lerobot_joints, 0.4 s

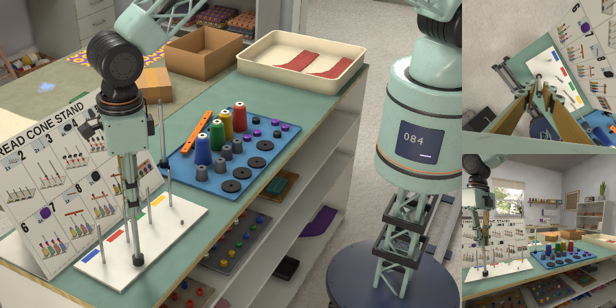R joints 28 56 71 0 53 -167, 879 -456 193, 0 0 -100, -66 -75 0, 22. Torso joints 277. Base. Camera 1592 202 931, -73 -42 -54, -50 87 1
{"j1.pos": 28.2, "j2.pos": 55.5, "j3.pos": 71.2, "j4.pos": -0.1, "j5.pos": 53.4, "j6.pos": -167.0, "grip.pos": 13, "t1.pos": 277.5, "forward.pos": 0.0, "left.pos": 0.0, "turn_left.pos": 0.0}

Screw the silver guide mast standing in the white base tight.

{"j1.pos": 28.2, "j2.pos": 55.5, "j3.pos": 71.2, "j4.pos": -0.1, "j5.pos": 53.4, "j6.pos": -167.8, "grip.pos": 0, "t1.pos": 277.5, "forward.pos": 0.2, "left.pos": 0.0, "turn_left.pos": 0.0}
